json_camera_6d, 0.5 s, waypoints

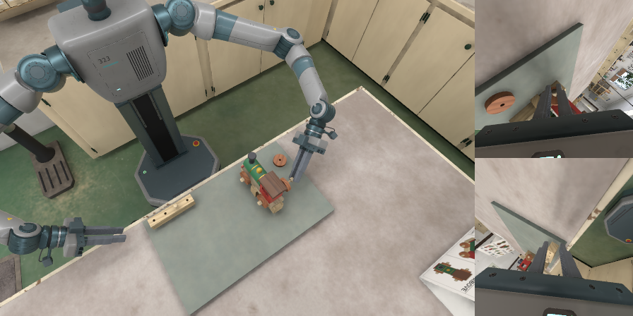R -399 262 929, 77 14 63, -51 -47 72, 30. L 213 73 1007, -35 92 17, 44 32 -84, 14. Base. Camera 1008, -3 -46 -88
{"right": {"position": [-0.399, 0.262, 0.929], "rotation": [-0.395, 0.871, 0.292, -0.506, -0.472, 0.722], "gripper": 0.030}, "left": {"position": [0.213, 0.073, 1.007], "rotation": [0.830, 0.217, 0.514, 0.438, 0.317, -0.841], "gripper": 0.014}, "base": [0.000, 0.000, 0.000]}

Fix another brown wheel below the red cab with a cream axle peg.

{"right": {"position": [-0.399, 0.262, 0.929], "rotation": [-0.395, 0.871, 0.292, -0.506, -0.471, 0.722], "gripper": 0.030}, "left": {"position": [0.200, 0.086, 1.011], "rotation": [0.828, 0.203, 0.523, 0.452, 0.312, -0.836], "gripper": 0.000}, "base": [0.000, 0.000, 0.000]}
